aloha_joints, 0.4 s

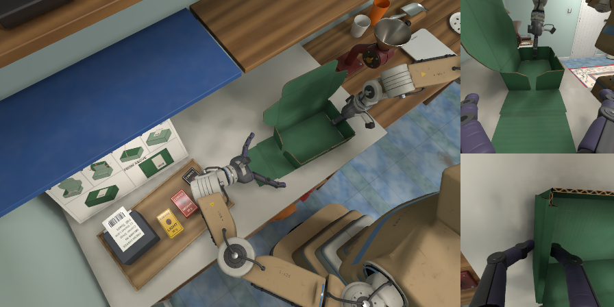R joints 116 19 -110 95 -66 13 83, 458 -144 876, 15 12 -98, 10 99 14, 5, tips 0 -12 144, 0 10 146. L joints 83 38 -83 57 -58 64 118, 479 160 922, -10 -96 -27, -99 11 0, 126, tips 0 101 128, 0 -99 131. Torso joints 397. Base. Camera 249 485 1874, 31 -22 -93, -57 -82 0
[1.443, 0.671, -1.450, 1.003, -1.014, 1.120, 2.067, 1.00, 0.000, 0.101, 0.128, 0.000, -0.099, 0.131, 2.025, 0.335, -1.927, 1.657, -1.157, 0.230, 1.453, 0.04, 0.000, -0.012, 0.144, 0.000, 0.010, 0.146, 0.397, 0.000, 0.000, 0.000]

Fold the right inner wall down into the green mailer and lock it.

[1.397, 0.620, -1.410, 0.983, -0.987, 1.084, 2.078, 1.00, 0.000, 0.101, 0.127, 0.000, -0.102, 0.128, 2.024, 0.334, -1.927, 1.657, -1.156, 0.229, 1.453, 0.00, 0.000, -0.007, 0.143, 0.000, 0.005, 0.144, 0.397, 0.000, 0.000, 0.000]
